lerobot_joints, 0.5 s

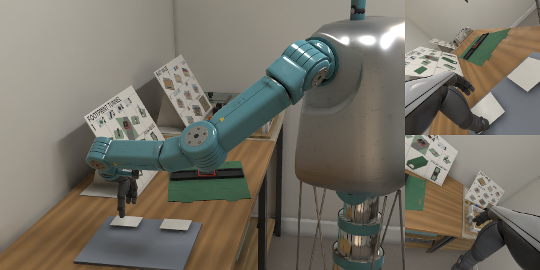R joints 24 43 -3 129 40 -100 28, 441 -316 252, 0 0 -100, 100 0 0, 96, tips 15 -12 123, 21 106 124, 4 106 125. L joints 32 49 -15 55 88 -76 -82, 466 470 61, 0 -1 -100, -53 85 -1, 69, tips 15 -5 125, 21 -89 125, 4 -89 125. Torso joints 372. Base. Camera -674 1331 733, 66 -68 -32, -72 -69 -3
{"right_j1.pos": 24.1, "right_j2.pos": 43.1, "right_j3.pos": -3.3, "right_j4.pos": 128.8, "right_j5.pos": 40.0, "right_j6.pos": -100.0, "right_j7.pos": 27.9, "right_grip.pos": 100, "right_thumb_x.pos": 15.0, "right_thumb_y.pos": -12.0, "right_thumb_z.pos": 123.1, "right_index_x.pos": 21.2, "right_index_y.pos": 105.6, "right_index_z.pos": 124.3, "right_middle_x.pos": 4.0, "right_middle_y.pos": 106.3, "right_middle_z.pos": 125.3, "left_j1.pos": 31.9, "left_j2.pos": 49.1, "left_j3.pos": -14.8, "left_j4.pos": 54.8, "left_j5.pos": 87.7, "left_j6.pos": -75.9, "left_j7.pos": -82.1, "left_grip.pos": 72, "left_thumb_x.pos": 15.2, "left_thumb_y.pos": -4.7, "left_thumb_z.pos": 124.6, "left_index_x.pos": 21.2, "left_index_y.pos": -89.1, "left_index_z.pos": 125.4, "left_middle_x.pos": 3.9, "left_middle_y.pos": -89.1, "left_middle_z.pos": 125.1, "t1.pos": 372.2, "forward.pos": 0.0, "left.pos": 0.0, "turn_left.pos": 0.0}

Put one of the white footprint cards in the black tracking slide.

{"right_j1.pos": 24.1, "right_j2.pos": 43.1, "right_j3.pos": -3.3, "right_j4.pos": 128.8, "right_j5.pos": 40.0, "right_j6.pos": -100.0, "right_j7.pos": 27.9, "right_grip.pos": 100, "right_thumb_x.pos": 15.0, "right_thumb_y.pos": -12.0, "right_thumb_z.pos": 123.1, "right_index_x.pos": 21.2, "right_index_y.pos": 105.6, "right_index_z.pos": 124.3, "right_middle_x.pos": 4.0, "right_middle_y.pos": 106.3, "right_middle_z.pos": 125.3, "left_j1.pos": 32.5, "left_j2.pos": 48.6, "left_j3.pos": -15.1, "left_j4.pos": 52.8, "left_j5.pos": 87.2, "left_j6.pos": -75.7, "left_j7.pos": -83.6, "left_grip.pos": 72, "left_thumb_x.pos": 15.3, "left_thumb_y.pos": -4.2, "left_thumb_z.pos": 124.5, "left_index_x.pos": 21.1, "left_index_y.pos": -88.5, "left_index_z.pos": 125.4, "left_middle_x.pos": 3.9, "left_middle_y.pos": -88.6, "left_middle_z.pos": 125.2, "t1.pos": 372.2, "forward.pos": -0.2, "left.pos": 0.1, "turn_left.pos": 0.0}
